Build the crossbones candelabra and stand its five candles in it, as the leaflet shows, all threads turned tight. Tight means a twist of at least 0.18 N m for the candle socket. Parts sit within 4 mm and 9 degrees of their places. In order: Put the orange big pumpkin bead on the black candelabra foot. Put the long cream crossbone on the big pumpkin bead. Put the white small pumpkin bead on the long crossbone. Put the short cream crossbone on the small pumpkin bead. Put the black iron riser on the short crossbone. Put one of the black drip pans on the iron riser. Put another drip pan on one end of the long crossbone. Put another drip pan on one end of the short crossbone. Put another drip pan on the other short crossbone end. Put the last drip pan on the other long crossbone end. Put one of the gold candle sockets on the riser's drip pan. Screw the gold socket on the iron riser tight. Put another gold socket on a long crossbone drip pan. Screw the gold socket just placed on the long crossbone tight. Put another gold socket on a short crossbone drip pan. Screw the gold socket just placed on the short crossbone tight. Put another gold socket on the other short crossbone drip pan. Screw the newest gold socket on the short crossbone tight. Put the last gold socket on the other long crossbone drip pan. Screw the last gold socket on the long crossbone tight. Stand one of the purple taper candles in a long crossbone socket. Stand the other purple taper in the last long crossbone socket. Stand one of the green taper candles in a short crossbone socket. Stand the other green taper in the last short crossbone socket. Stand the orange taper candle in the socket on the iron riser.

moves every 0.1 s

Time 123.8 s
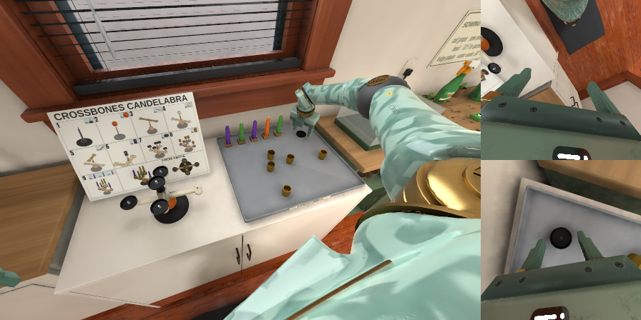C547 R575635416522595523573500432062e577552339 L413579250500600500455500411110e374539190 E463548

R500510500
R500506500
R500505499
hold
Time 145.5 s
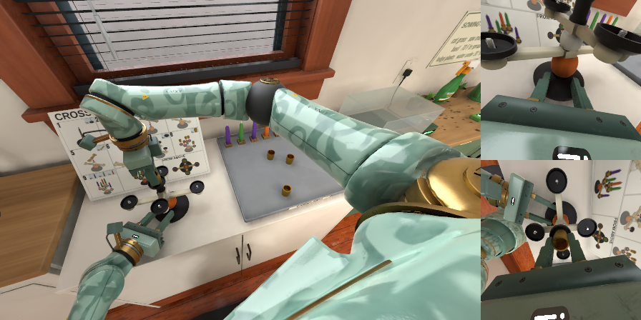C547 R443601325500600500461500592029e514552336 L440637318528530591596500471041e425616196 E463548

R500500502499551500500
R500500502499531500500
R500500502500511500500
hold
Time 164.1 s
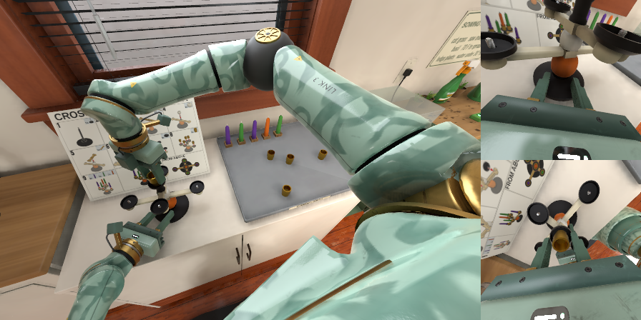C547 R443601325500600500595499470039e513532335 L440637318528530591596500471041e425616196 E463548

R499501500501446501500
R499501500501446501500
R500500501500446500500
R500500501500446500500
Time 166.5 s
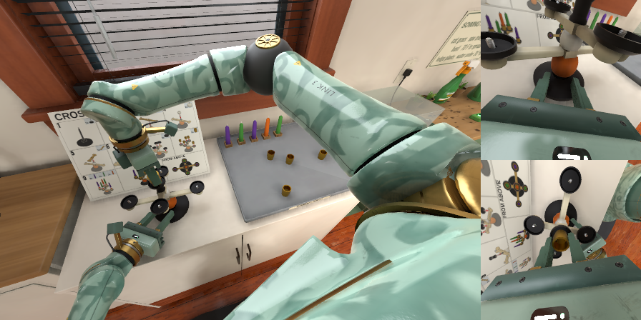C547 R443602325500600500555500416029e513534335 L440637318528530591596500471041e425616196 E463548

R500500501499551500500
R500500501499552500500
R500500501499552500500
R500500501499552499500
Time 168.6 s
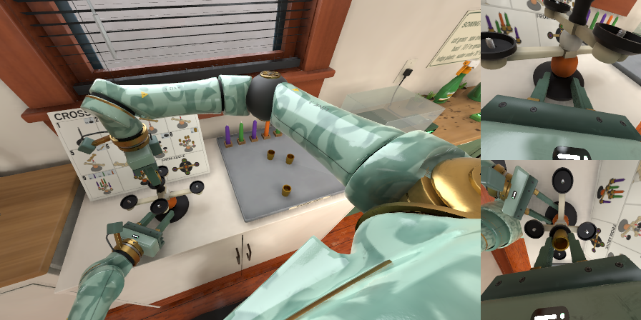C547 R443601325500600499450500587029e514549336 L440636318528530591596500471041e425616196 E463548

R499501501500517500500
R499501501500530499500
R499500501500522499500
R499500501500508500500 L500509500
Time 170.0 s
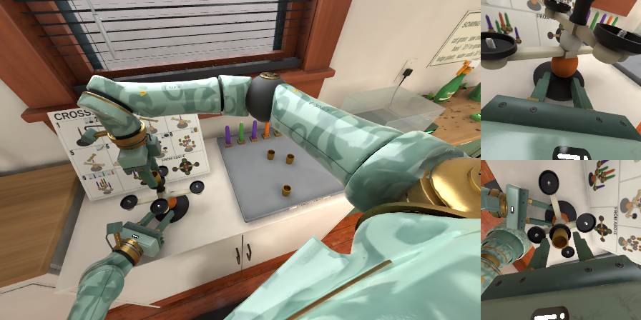C547 R443599325500600500478500598047e514549336 L440636318528530591596500471041e425616196 E463548

R510480502500494500500e509491505
R519487503500489500500
R529501504500483500500
R538511506500478500500
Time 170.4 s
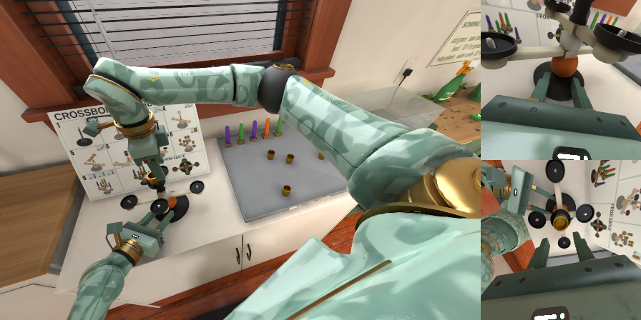C547 R451594326500600500462500592047e522546340 L440636318528530591596500471041e425616196 E463548

R545516507500474500500
R549517507500471499500
R551518506500471499500
R551518506500471499500
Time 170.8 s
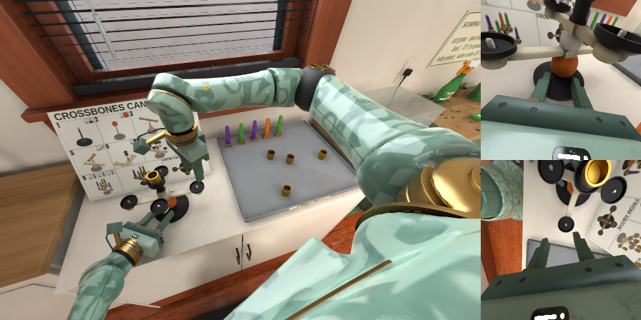C547 R472601328500600500427500568047e543548345 L440636318528530591596500471041e425616196 E463548

R551518507500470500500
R551518507500470500500
R551518507500471499500
R551517507500471499500
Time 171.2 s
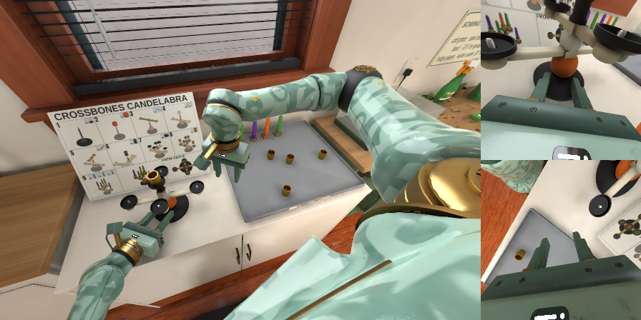C547 R495609330500600500404500529047e566549343 L440636318528530591596500471041e425616196 E463548

R550517507500470499500
R550518507501470499500
R551518507501471500500
R550517507500471500500
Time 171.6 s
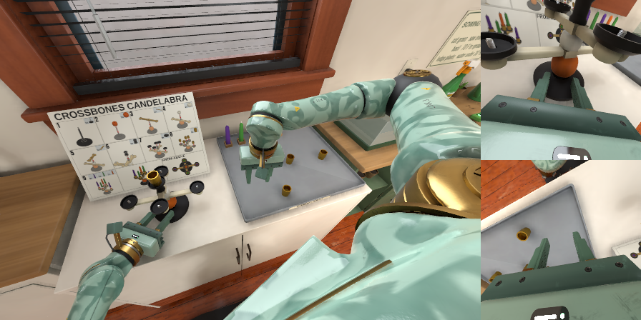C547 R518617333499600500401499485047e589548334 L440636318528530591596500471041e425616196 E463548

R549517507500471499500
R544515506501474499500
R536512505501479499500
R525509504500485499500
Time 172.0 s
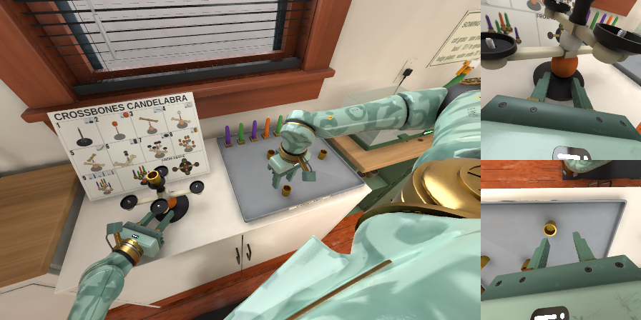C547 R537623335500600500414500448047e604547323 L440636318528530591596500471041e425616196 E463548

R514505503500492500500
R507503502500496500500
R504502501500497499500
R502501501
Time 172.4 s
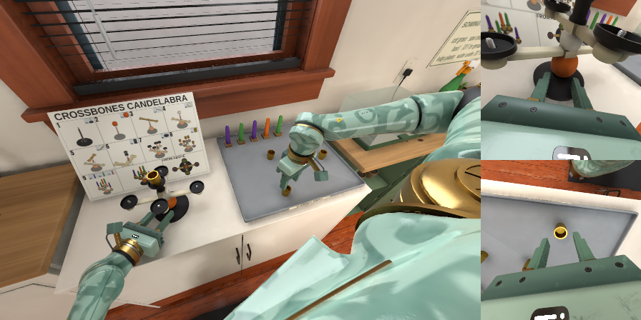C547 R541625335500600500420500440047e607546320 L440636318528530591596500471041e425616196 E463548

hold
R500500501
hold
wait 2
R499507500
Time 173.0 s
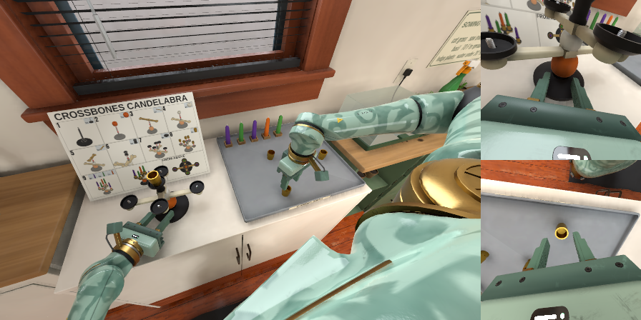C547 R542625336500600500420500440047e608546320 L440636318528530591596500471041e425616196 E463548

R499514500
R499519500500500501500
R499520500
R499516501
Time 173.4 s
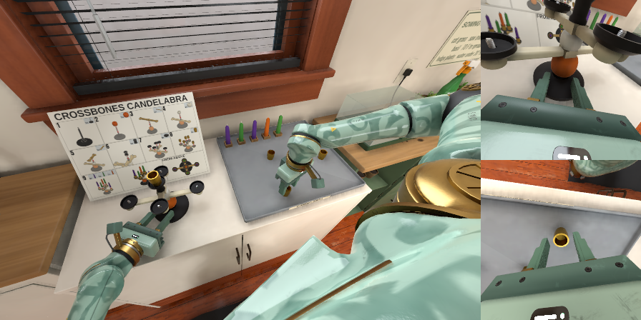C547 R541633335500600500420500440047e606548321 L440636318528530591596500471041e425616196 E463548

R499512501
R499508501
R500505500
hold
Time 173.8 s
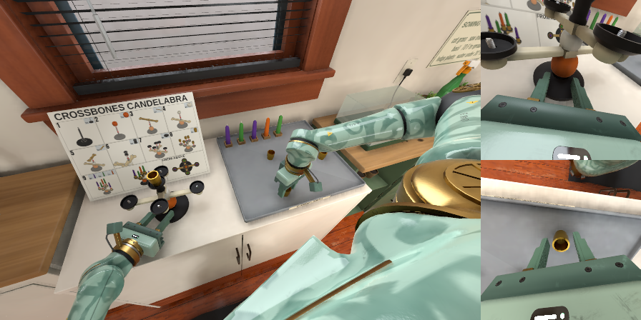C547 R541636335500600500420500440047e605549322 L440636318528530591596500471041e425616196 E463548

hold
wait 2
R500500501499500500477
hold
hold
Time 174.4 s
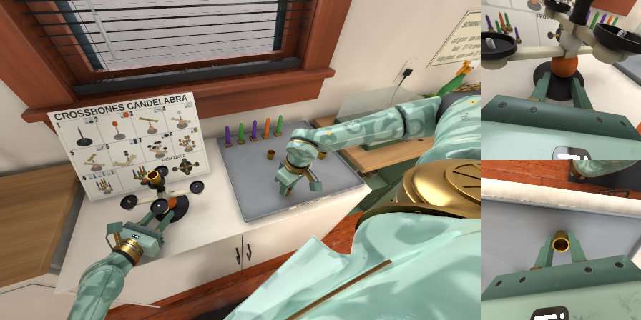C547 R541636335500600499420499440029e605549322 L440636318528530591596500471041e425616196 E463548

hold
R499499500
R499492500
R499482501500499500500
R499467501500498500500
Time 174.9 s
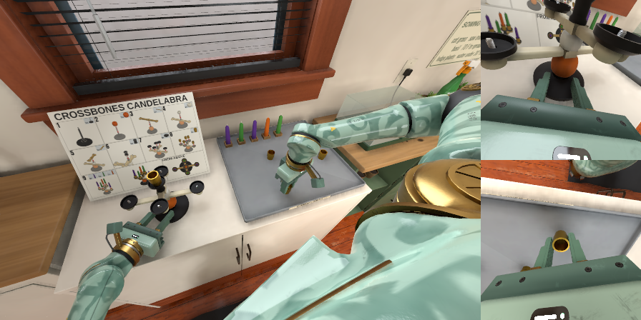C547 R541631335499600500420499439029e606548321 L440636318528530591596500471041e425616196 E463548

R496454500500497500500
R489451499500492499500
R480454498500486499500
R468464497500477499500
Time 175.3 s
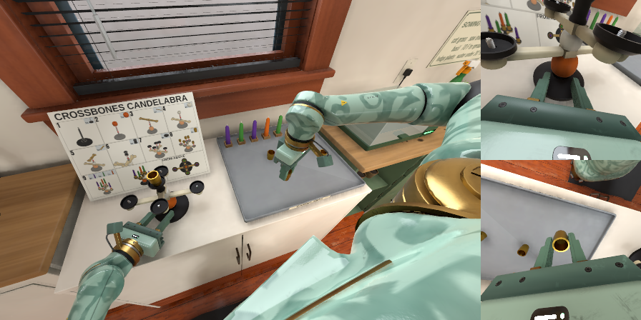C547 R535610335499600500431500427029e606545321 L440636318528530591596500471041e425616196 E463548

R458475496500470500500e467496530
R451482495500465500500e457492534
R448484494500463500500
R448484494500462500500
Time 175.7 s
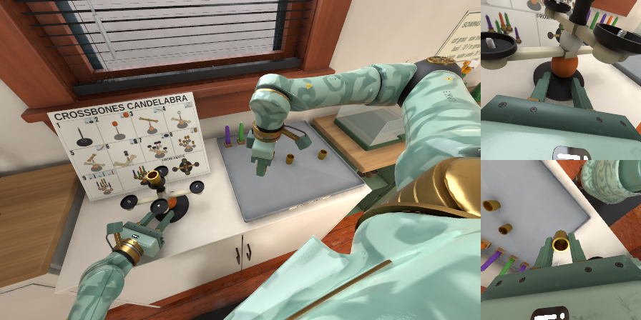C547 R514602332500600500478500402029e588542335 L440637318528530591596500471041e425616196 E463548

R447484494500462501500
R447484494500462501500
R447484495500462501500
R448484495500462500500
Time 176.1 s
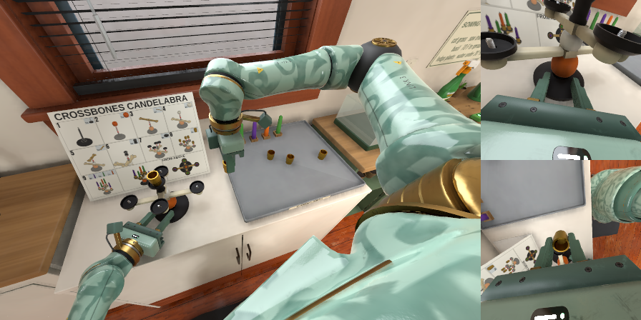C547 R491595330500600500536500407029e564537344 L440637318528530591596500471041e425616196 E463548

R448484494500462500500
R447484494500461501500
R447484495500461501500
R448487495500462501500
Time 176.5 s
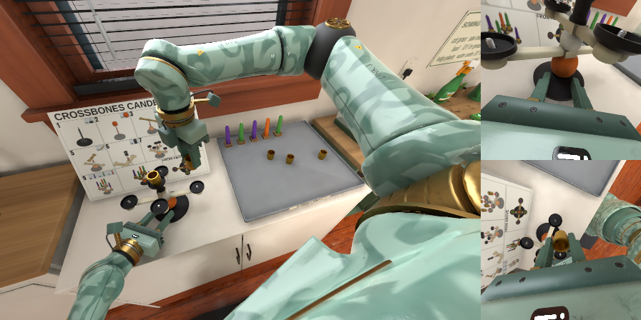C547 R467587327501600500582499443029e540530344 L440637318528530591596500471041e425616196 E463548

R448490495501462501500
R448494495501462501500
R447497495500462501500
R447501495500462501500
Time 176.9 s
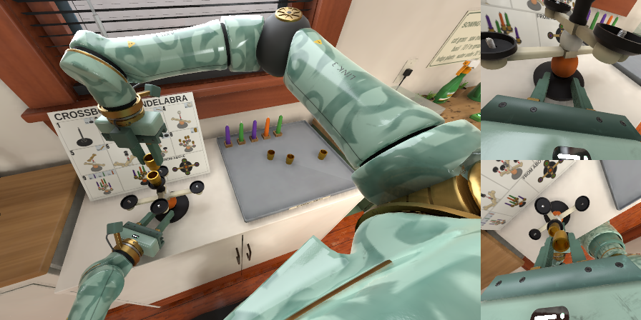C547 R447585325501600499600499490029e518526336 L440637318528530591596500471041e425616196 E463548

R448505496501462502500
R450508496501463502500
R453511497501465501500
R460521498501471501500
